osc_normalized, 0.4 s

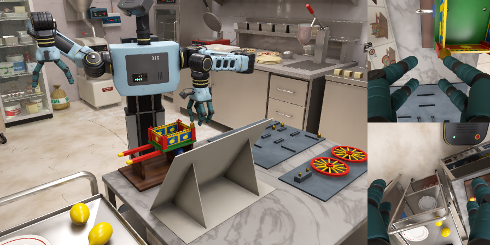R 263 -395 364, 0 0 -100, 0 100 0, 112, tips 19 -66 131, 19 66 131, -19 66 131, -19 -66 131. L 455 137 210, 0 -1 -100, -95 -31 1, 33, tips 19 27 132, 19 -23 131, -19 -22 131, -19 22 131. Base. Camera 1523 -227 645, -90 25 -37, 28 96 -2

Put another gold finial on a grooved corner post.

[-0.002, 0.001, 0.001, 0.000, 0.000, 0.000, -1.00, 0.000, 0.000, 0.000, 0.000, 0.000, 0.000, 0.000, 0.000, 0.000, 0.000, 0.000, 0.000, 0.000, -0.003, 0.007, 0.000, 0.000, 0.000, 0.47, 0.000, -0.055, -0.013, 0.000, 0.000, 0.000, 0.000, 0.000, 0.000, 0.000, 0.000, 0.000, 0.000, 0.000, 0.000]
